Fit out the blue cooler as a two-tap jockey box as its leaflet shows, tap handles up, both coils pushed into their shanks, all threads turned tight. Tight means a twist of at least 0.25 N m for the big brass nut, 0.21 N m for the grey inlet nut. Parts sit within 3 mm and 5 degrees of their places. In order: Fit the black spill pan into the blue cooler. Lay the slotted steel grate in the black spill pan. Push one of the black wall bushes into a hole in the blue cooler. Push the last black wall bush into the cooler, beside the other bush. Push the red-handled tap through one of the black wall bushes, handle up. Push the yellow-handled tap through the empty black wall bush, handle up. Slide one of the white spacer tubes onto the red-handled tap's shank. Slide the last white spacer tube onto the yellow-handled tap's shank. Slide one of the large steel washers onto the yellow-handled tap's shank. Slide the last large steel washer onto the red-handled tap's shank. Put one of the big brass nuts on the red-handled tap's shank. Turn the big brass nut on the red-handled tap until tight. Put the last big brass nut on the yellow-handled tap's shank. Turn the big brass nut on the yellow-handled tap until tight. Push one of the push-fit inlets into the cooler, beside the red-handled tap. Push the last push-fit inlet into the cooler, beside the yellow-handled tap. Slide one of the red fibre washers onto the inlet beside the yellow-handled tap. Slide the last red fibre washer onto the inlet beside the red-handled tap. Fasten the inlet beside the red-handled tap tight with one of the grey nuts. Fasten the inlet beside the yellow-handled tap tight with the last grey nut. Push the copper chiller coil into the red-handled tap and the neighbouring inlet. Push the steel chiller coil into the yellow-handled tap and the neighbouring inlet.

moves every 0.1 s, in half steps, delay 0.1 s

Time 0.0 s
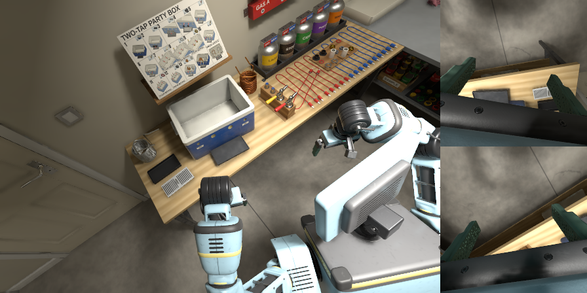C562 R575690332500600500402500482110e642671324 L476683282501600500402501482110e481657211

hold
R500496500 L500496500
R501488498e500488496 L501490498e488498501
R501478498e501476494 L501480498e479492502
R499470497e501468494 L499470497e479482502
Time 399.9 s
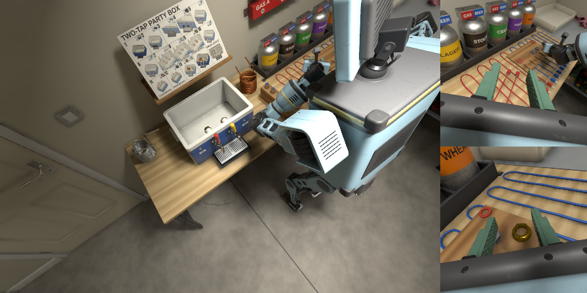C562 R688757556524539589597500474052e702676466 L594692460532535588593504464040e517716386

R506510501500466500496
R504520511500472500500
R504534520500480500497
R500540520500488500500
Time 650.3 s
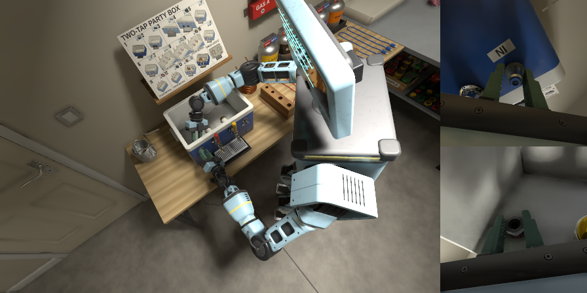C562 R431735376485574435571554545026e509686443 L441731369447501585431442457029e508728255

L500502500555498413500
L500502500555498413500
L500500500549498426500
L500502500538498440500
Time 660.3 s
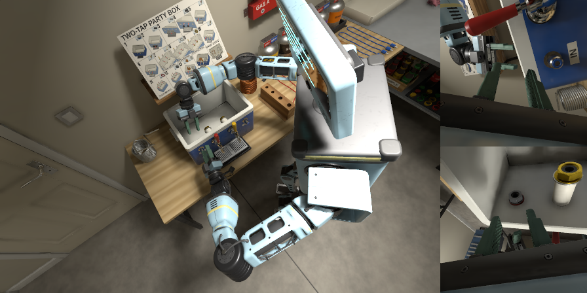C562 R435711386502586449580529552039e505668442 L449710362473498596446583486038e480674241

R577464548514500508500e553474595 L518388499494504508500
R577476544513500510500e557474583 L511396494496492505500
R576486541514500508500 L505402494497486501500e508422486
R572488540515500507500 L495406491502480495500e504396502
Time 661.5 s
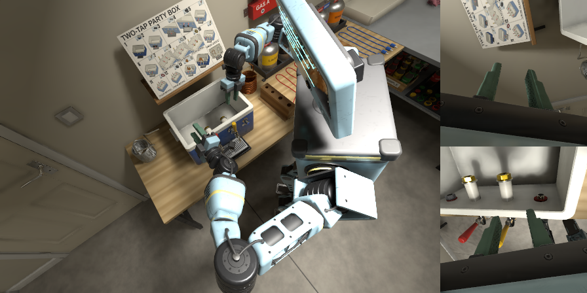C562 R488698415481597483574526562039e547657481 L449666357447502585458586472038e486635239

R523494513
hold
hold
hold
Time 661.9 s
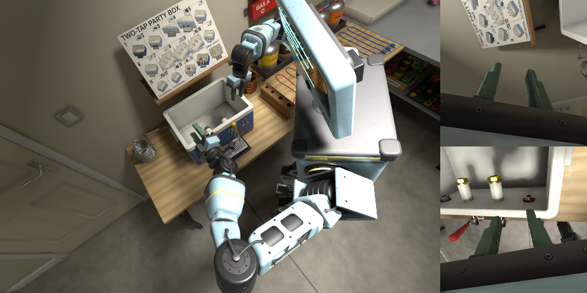C562 R490698416481597484574525562039e550657483 L448666357447502585458586472038e486635239

R500500500
hold
B499498496
B497494487
L501500503 B495490475
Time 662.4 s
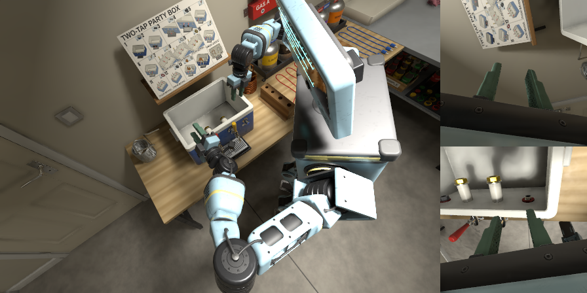C562 R492698418481597484575525561039e553657484 L449666359448501585458587473038e485635242

B492485464
B489480453
B486476444
B484473436
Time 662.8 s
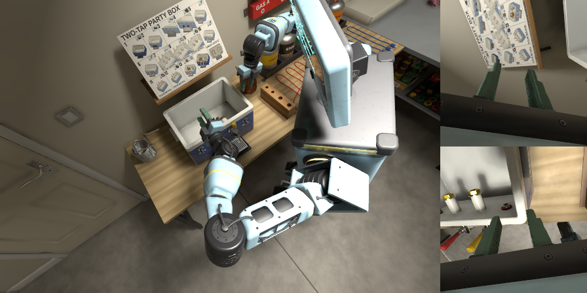C562 R509698435479597487583525550039e578657492 L459666382460502592455586479038e478635261

B483470430
B482469426
B481468422
B481468421
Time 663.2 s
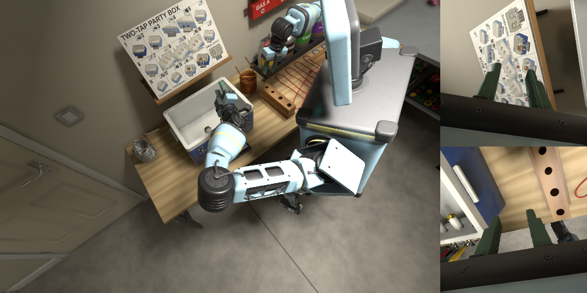C562 R542698457477597491592525531039e622657497 L482666417481502598451586489038e474635294

B481468423
B482469426
B483471430
B485474437
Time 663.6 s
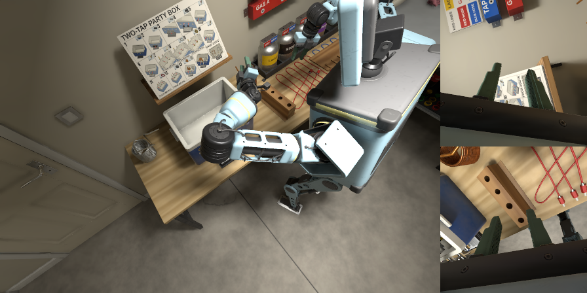C562 R580698472475597497596525510039e666657493 L512666446503502600450586500038e476635328

B487477445
B489481455
B492485465
B495490476
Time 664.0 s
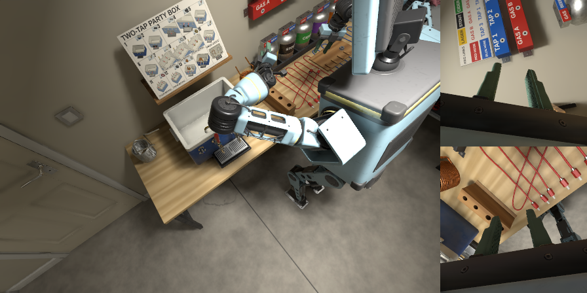C562 R605698476475597500597525496039e693657485 L534666460517502598450586507038e482635349

B497495487
hold
hold
hold
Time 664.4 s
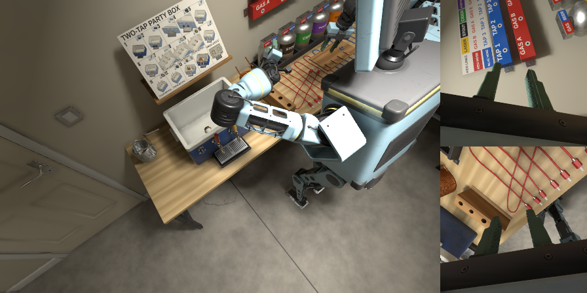C562 R608698476475597501597525494039e697657483 L538666462520502598450586509038e483635352

hold
hold
hold
hold
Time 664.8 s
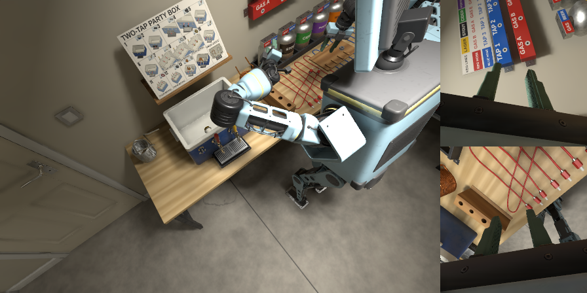C562 R608698476475597501597525494039e697657483 L538666462520502598450586509038e483635352

R503502503
R517516521508500497500
R536534541516500494500
R556550561521500492500
R567560575524500491503
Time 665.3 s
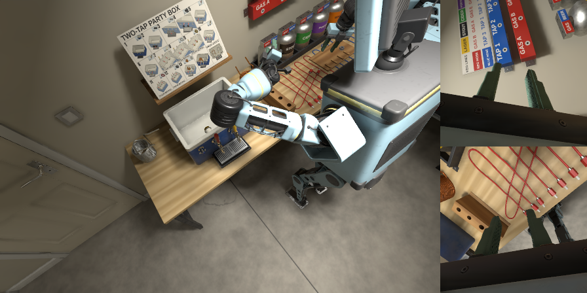C562 R614703482478597508597523496039e704660481 L538666462520502598450586509038e483635352

R571564581528500491500
R570564583529500489500
R569562584531500490500
R568562586530500492500
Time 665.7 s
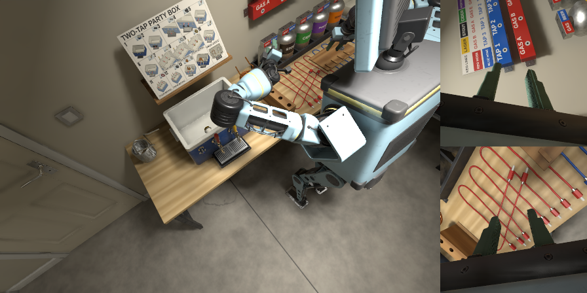C562 R629716500485595528599516500042e714664474 L538666462520502598450586509038e483635352

R566560587530498492500
R565560589532498493503
R562560590534500493500
R563558588533500495500
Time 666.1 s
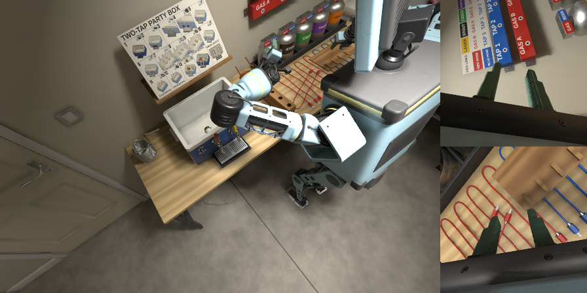C562 R643730518490587548599510504045e721668469 L538666462520502598450586509038e483635352

R563556588533498495500
R565554589533498495500e508508493
R568552588535500496500e501510498
R570550587537500497500e497516501
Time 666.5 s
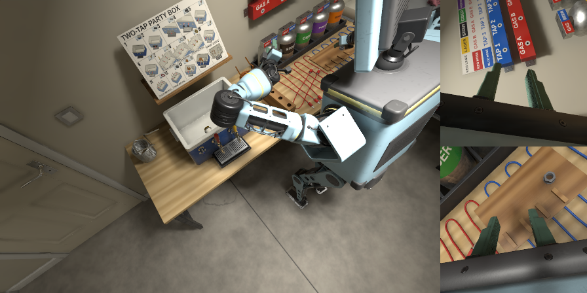C562 R657742537493574567600504506045e723670467 L538666462520502598450586509038e483635352

R569550584536498499500
R568546582536498499500
R555536567529500500500
R538528546520500500500
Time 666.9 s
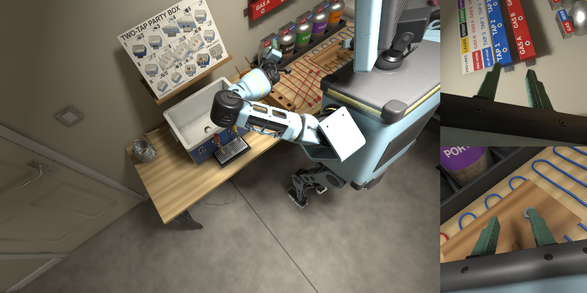C562 R673753556494553585600500507045e720676469 L538666462520502598450586509038e483635352

R518514524511500501500
R506504507504500500500
R499498502
hold
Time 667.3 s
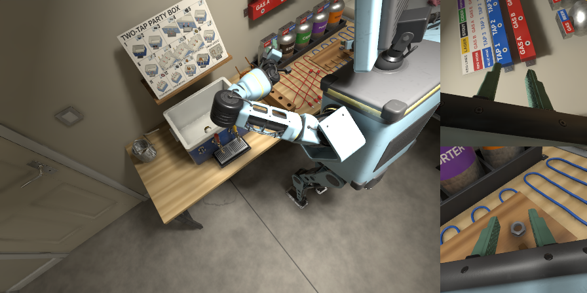C562 R676755559493549587600500508045e719677469 L538666462520502598450586509038e483635352

hold
hold
R499500502
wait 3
R496524509500502500500
R494546517502504501497
